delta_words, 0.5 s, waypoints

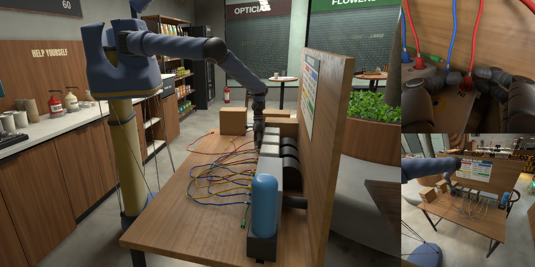R 321 601 1342, -2 94 -34, 14 34 93, 25, tips 0 -25 159, 15 23 160, -15 23 160. Base. Camera 637, -2 34 94, 100 5 0

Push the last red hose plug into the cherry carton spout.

R left 34 up 44 away 28 tipnear 1 close 10t500507498i500494499m500494499 B500500500
